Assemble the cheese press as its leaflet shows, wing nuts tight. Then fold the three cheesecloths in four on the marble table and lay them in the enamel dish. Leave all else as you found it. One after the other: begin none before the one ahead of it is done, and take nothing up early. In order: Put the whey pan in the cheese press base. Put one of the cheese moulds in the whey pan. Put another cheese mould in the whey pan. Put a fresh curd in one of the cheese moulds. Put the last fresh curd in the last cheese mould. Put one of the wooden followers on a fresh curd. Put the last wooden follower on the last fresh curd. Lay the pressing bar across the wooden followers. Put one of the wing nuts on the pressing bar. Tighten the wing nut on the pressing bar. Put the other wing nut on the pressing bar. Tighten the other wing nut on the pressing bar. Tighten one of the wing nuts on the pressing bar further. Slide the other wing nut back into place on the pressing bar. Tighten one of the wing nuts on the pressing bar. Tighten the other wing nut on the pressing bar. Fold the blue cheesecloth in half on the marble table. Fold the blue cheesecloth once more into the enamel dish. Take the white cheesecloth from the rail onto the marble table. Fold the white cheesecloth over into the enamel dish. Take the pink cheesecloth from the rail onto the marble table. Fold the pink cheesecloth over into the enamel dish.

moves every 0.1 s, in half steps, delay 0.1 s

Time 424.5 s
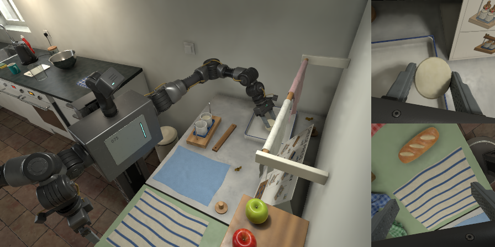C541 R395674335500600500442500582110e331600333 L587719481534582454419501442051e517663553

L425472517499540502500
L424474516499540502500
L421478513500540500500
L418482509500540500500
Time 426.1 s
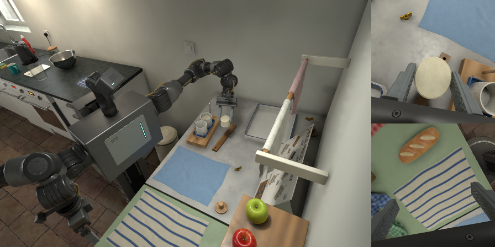C541 R395674335500600500442500582110e331600333 L526710488479582446407500536051e500667569

L493498501
hold
L500498500499500502500
hold
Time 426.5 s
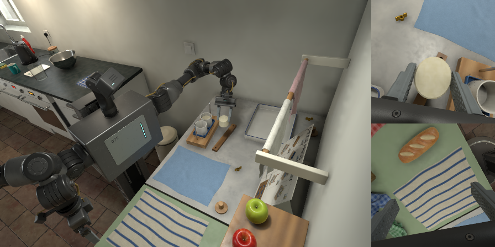C541 R395674335500600500442500582110e331600333 L525710488479582447407500538051e500667569

hold
L499500497
R500500500 L500500496 B500500502
R503500499 L500500496 B500500504
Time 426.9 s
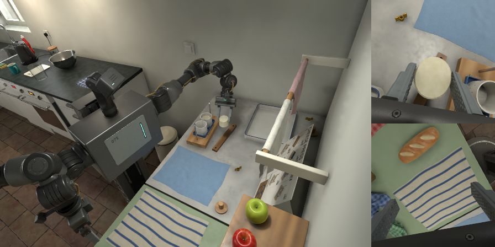C541 R395674335500600500442500582110e331600333 L525710488478582447407500538051e500667569

R506500501500498500500 L500498496500502500500 B500500506
R508500502 L501498494 B500500508
R508500502500498500500 L503498490500502500500 B500500510
R507500499500498500500 L505500487500502500500 B500500512
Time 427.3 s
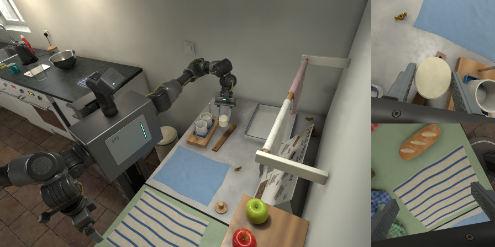C541 R398674336500600500440500580110e334600332 L525710489478582447407500537051e500667570

R507500499 L505500482500504500500 B500500513
R507500499500498500500 L504500480500504500500 B500500515
R508500502 L504498475500506500500 B500500517
R508500502500498500500 L505498473500506500500 B500500518
